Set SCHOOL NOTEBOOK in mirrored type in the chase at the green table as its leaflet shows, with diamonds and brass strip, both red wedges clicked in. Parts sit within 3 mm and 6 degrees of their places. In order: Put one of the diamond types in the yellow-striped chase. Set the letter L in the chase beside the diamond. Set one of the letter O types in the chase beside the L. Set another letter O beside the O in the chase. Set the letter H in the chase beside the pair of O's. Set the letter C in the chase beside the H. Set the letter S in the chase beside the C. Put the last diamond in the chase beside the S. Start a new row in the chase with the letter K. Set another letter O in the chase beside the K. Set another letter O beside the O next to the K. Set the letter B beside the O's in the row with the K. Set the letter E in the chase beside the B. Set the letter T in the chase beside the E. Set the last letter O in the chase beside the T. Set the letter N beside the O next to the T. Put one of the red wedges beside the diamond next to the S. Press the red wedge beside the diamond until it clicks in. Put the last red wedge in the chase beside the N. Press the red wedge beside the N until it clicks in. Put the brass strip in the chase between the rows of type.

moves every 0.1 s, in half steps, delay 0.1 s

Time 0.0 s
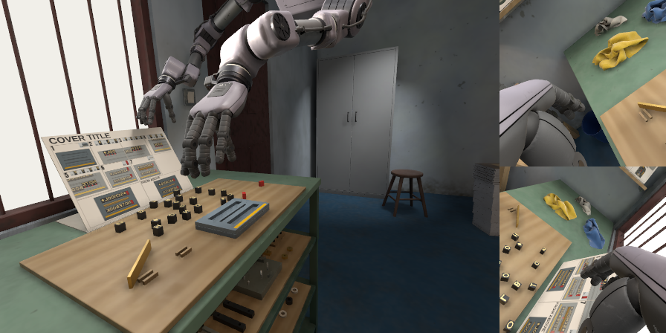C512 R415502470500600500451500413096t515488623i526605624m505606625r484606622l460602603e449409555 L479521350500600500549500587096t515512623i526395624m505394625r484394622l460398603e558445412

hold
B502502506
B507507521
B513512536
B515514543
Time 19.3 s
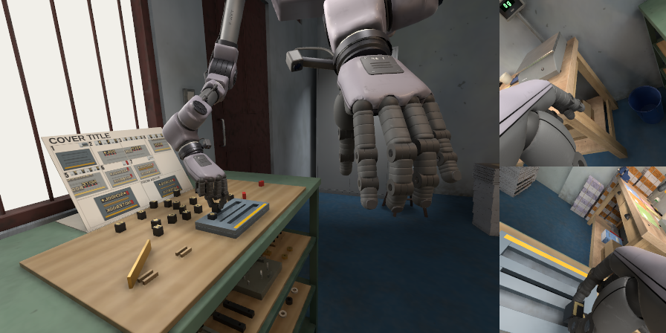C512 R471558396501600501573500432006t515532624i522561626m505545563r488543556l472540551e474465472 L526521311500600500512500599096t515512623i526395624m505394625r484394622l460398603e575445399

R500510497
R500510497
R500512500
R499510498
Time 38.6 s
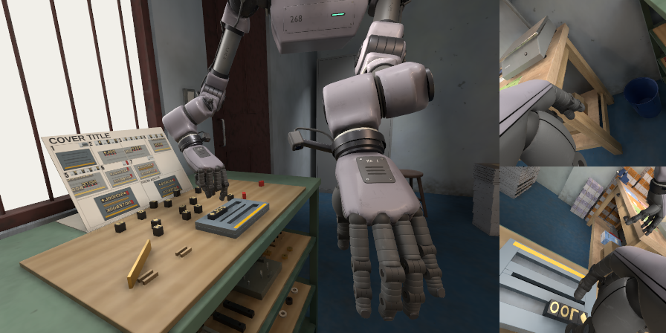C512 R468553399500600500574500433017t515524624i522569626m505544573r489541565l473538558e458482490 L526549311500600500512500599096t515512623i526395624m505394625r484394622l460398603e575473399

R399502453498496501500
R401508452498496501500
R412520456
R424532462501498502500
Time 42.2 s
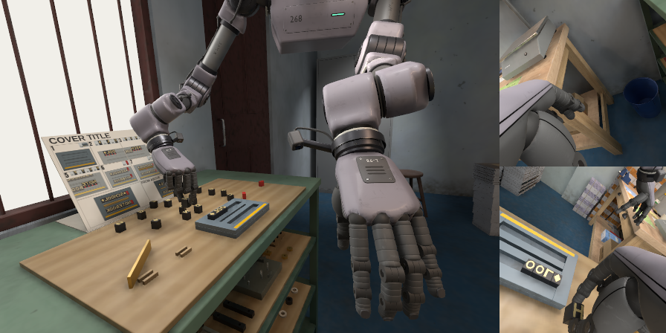C512 R455552395500600501577501436006t514531624i522560626m505544564r488542557l473539552e447478481 L526549311500600500512500599096t515512623i526395624m505394625r484394622l460398603e575473399

R593514550
R579520541500498500500t503512497i499487495m500501500r500501500l500501499
R555520529
R526516515
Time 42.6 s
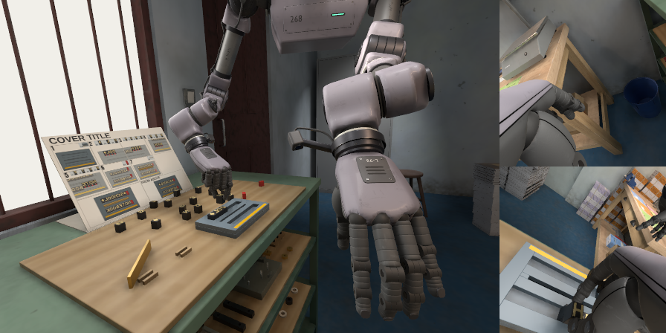C512 R474556405500600500577500437006t514531624i522560626m505544563r488542556l472540551e463483494 L527549312500600500512500599096t515512623i526395624m505394625r484394622l460398603e575473399

R509508506502500499500
hold
hold
hold
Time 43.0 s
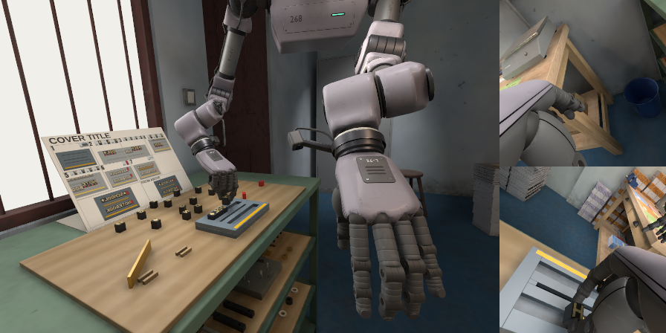C512 R477557406500600501577501437007t514530624i522559625m505545563r488543556l472540551e467484495 L526549311500600500512500599096t515512623i526395624m505394625r484394622l460398603e575473399

R500502500500502500500
R499508498500508500500
R502510499500510500500
R502510499
R500510500
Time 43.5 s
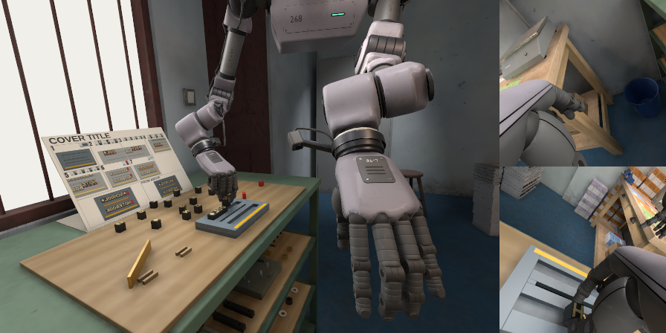C512 R477559406500600501574501433007t514530624i522559625m505545563r488543556l472540551e469484495 L526549311500600500512500599096t515512623i526395624m505394625r484394622l460398603e575473399

R499510498
R500512500
R500512500
R499510498
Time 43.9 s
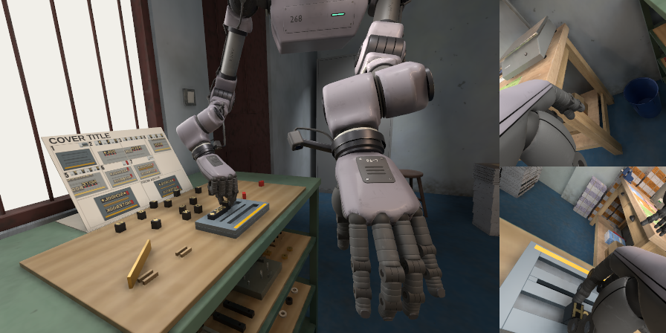C512 R477561406500600501574500433007t514530624i522559625m505545563r488543556l472540551e470485494 L526549311500600500512500599096t515512623i526395624m505394625r484394622l460398603e575473399

R498508497
R498506497
hold
hold
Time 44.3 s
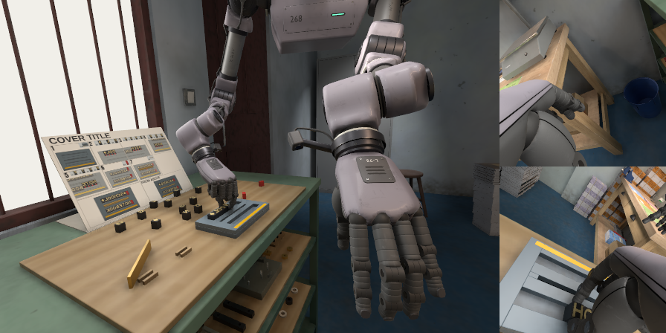C512 R476563406500600501574500433007t515530624i522559625m505545563r488543556l472540551e471486493 L526549311500600500512500599096t515512623i526395624m505394625r484394622l460398603e575473399

R500502500t502510497i499490496
Rt501504499i500496499
Rt500499500i500501500
hold
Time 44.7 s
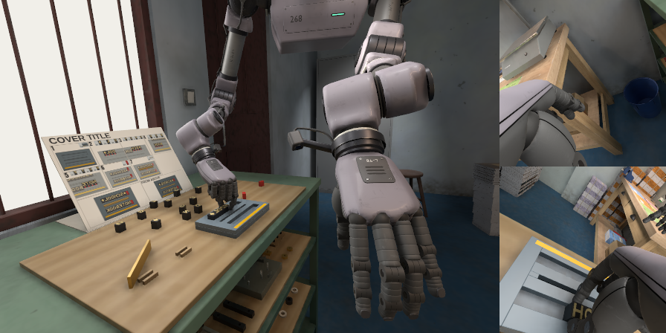C512 R476563406500600501574500433007t515530624i522559625m505545563r488543556l472540551e471486493 L526549311500600500512500599096t515512623i526395624m505394625r484394622l460398603e575473399

Ri500501500
R500498500t500499500i500501500
R500488500t500498500i500503500
R500476500t501494500i501508500m500499503r500499502l500499502
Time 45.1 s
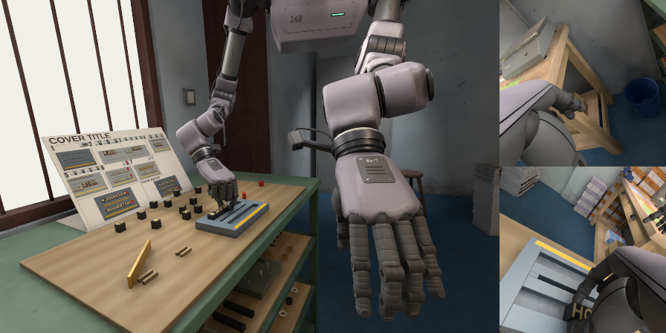C512 R476563406500600501574500433010t514528624i522561626m505545563r488543556l472540551e471486493 L526549311500600500512500599096t515512623i526395624m505394625r484394622l460398603e575473399

R500464503500502500500i501507500m500500506r500499505l501498505
R501458512500504500500t500498500m500500506r500499505l501498505
R499464536500510500500i500501500m500500506r500499506l500499505
R499476561500520500500t500501500m500499505r500499505l500500504
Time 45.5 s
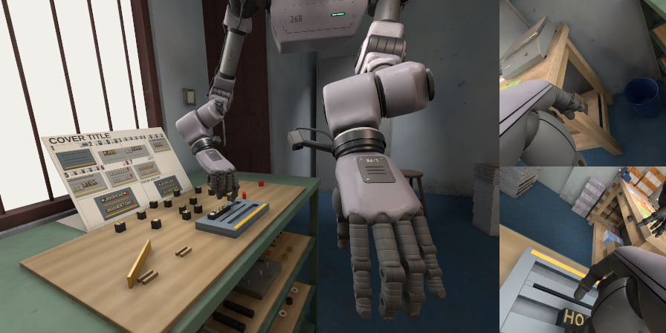C512 R476556407500600501573501432018t515523624i522569626m505544568r488542560l473538555e468483497 L526549311500600500512500599096t515512623i526395624m505394625r484394622l460398603e575473399

R500490586499528498500m500499504r500499504l500500503
R502504602497532500500r500499502
R500522600498532501500
R502534586500528500500m500500501
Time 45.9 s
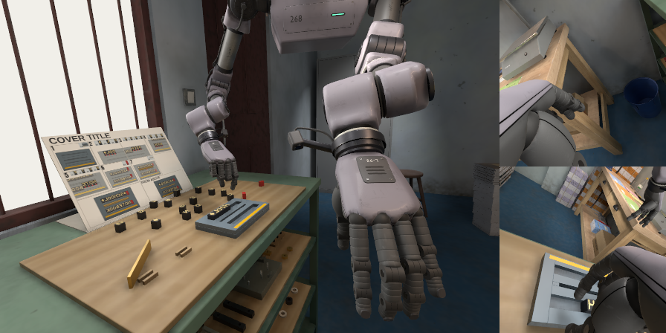C512 R476553424500600500558500419017t515524624i522569626m505543574r489540566l473538559e465470515 L526549311500600500512500599096t515512623i526395624m505394625r484394622l460398603e575473399

R501534557500518500500
R500526530498508501500
R500514510
R500506503500502500500
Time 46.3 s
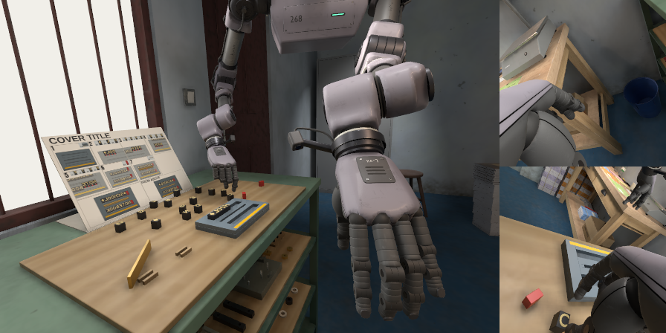C512 R476560438500600499546499411017t515524624i522569626m505543574r489540566l473538559e471464523 L526549311500600500512500599096t515512623i526395624m505394625r484394622l460398603e575473399

hold
hold
R500510503
R498520504503500500500
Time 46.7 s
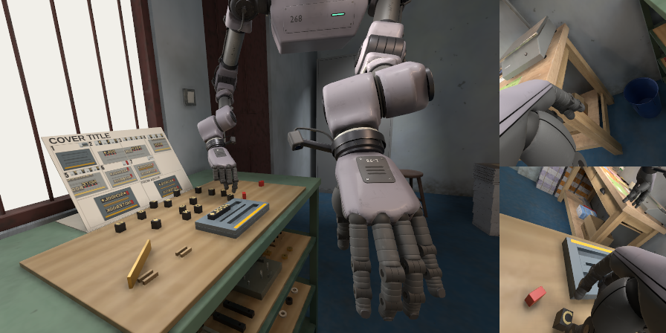C512 R476560438500600499545499411017t515524624i522569626m505543574r489540566l473538559e472464524 L526549311500600500512500599096t515512623i526395624m505394625r484394622l460398603e575473399

R500522503
R500520500t500502500i500498500
R500516500t500505500i500495500
R500510500
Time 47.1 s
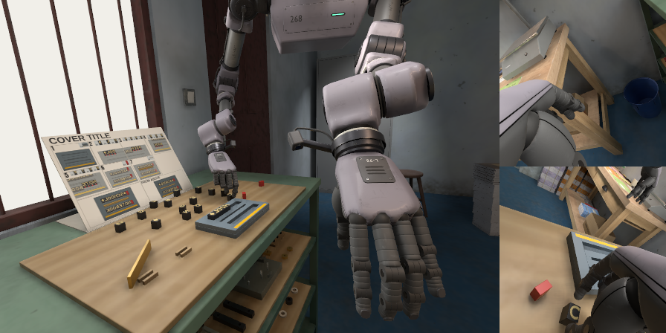C512 R476565439500600501545501411016t515524624i522568626m505543574r489540566l473538559e473467522 L526549311500600500512500599096t515512623i526395624m505394625r484394622l460398603e575473399

Rt500504500i500495500
Rt500504500i500495500
Rt500504500i500495500
Rt500499500i500498500
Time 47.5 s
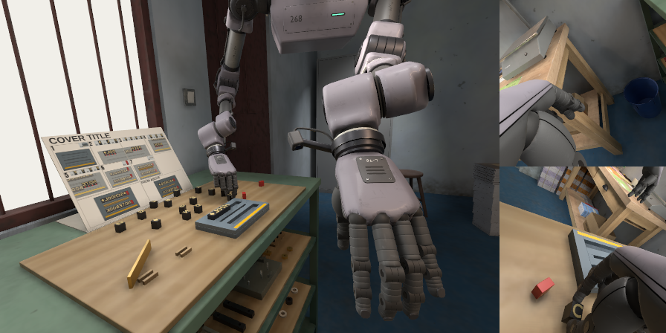C512 R476566439500600501545501411008t515529624i522562626m505543574r489540566l473538559e474468521 L526549311500600500512500599096t515512623i526395624m505394625r484394622l460398603e575473399

Rt501504499i500495498m500500499
Rt501510497i499490496m500500497r500500497l500500498
Rt501514496i499488495
R500498500i499489496m500500497r500500497l500500497
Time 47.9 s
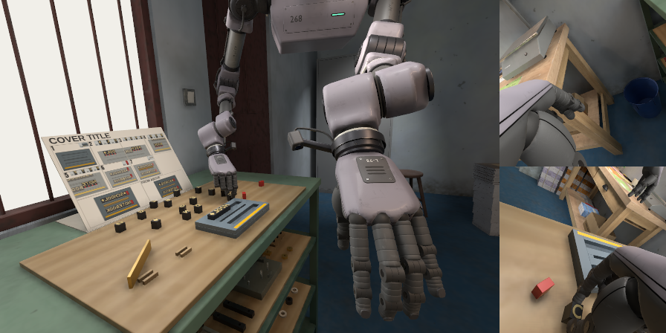C512 R476566439500600501545501411007t515530624i522560625m505543573r489540565l473538559e474468521 L526549311500600500512500599096t515512623i526395624m505394625r484394622l460398603e575473399

R500486500i499489496m500500497r500500497
R500470500t503513496m500500497l500500498
R500452497500498500500m500500497r500500497l500500498
R500444490500496500500
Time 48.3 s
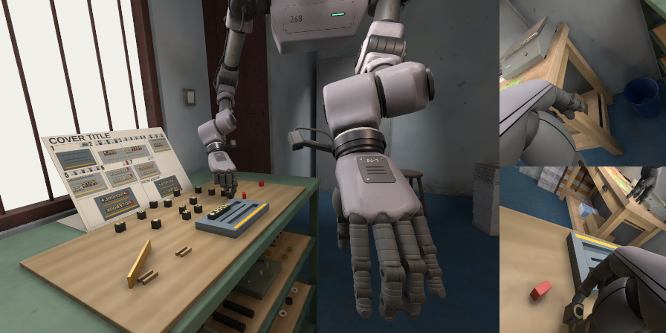C512 R476563439500600501545501411005t513531624i522560625m505543569r489540561l473538556e473466523 L526549311500600500512500599096t515512623i526395624m505394625r484394622l460398603e575473399

R501452469500488500500t504512497i499488496m500500497r500501497l500501498
R505466446499478498500
R506484422499466498500m500500497r500501498l500501498
R507500410500462500500
